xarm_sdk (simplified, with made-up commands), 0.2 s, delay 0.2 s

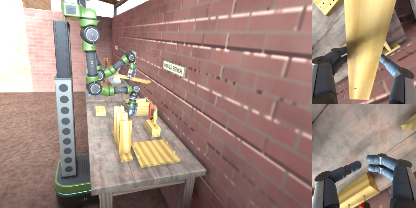R 417 -193 85, 8 10 -99, 55 82 13, 11, tips 0 -14 126, 12 13 129, -12 15 129. L 490 180 349, -3 2 -100, 70 72 -1, 68, tips 0 43 145, 12 -43 146, -12 -43 146. Base. Camera 19 -1745 745, 35 88 -31, 94 -34 8
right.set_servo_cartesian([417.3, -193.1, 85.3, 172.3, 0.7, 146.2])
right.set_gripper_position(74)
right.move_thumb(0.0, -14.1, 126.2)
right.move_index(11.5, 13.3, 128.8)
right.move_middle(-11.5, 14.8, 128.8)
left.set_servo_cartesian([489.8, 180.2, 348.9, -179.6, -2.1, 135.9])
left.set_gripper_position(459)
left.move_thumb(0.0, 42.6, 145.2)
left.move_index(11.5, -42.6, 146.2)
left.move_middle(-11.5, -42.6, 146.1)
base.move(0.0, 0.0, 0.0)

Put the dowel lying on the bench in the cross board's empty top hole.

right.set_servo_cartesian([453.2, -230.2, 33.5, 179.9, 0.0, 147.5])
right.set_gripper_position(122)
right.move_thumb(0.0, -18.0, 129.7)
right.move_index(11.5, 17.3, 131.0)
right.move_middle(-11.5, 16.8, 131.0)
left.set_servo_cartesian([489.7, 180.1, 350.0, -179.6, -2.2, 135.9])
left.set_gripper_position(358)
left.move_thumb(0.0, 6.8, 137.0)
left.move_index(11.5, -11.3, 138.5)
left.move_middle(-11.5, -11.3, 139.3)
